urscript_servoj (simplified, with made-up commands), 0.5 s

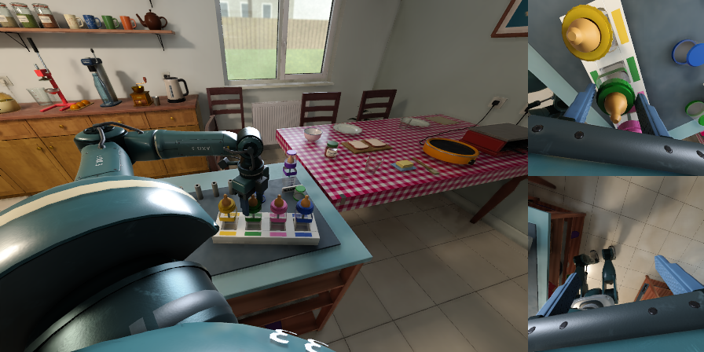R joints -17 142 42 86 -41 103 -150, 392 -276 476, 0 0 -100, 0 -100 0, 110. L joints 68 86 -71 124 -93 88 -41, 338 370 135, 0 0 -100, 98 20 0, 59. Torso joints 388. Base. Head 46 36. Camera 90 63 532, 56 58 -59, 72 -69 0
right: servoj([-0.2941, 2.4733, 0.7407, 1.5093, -0.7083, 1.8047, -2.6125])
right: rq_move(0)
left: servoj([1.1803, 1.5082, -1.2397, 2.1658, -1.6230, 1.5334, -0.7170])
left: rq_move(118)
set_torso([0.388])
set_base([0.000, 0.000, 0.0000])
set_head([0.8049, 0.6294])

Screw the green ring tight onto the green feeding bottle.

left: servoj([1.1411, 1.5075, -1.1956, 2.1677, -1.6243, 1.5398, 0.3939])
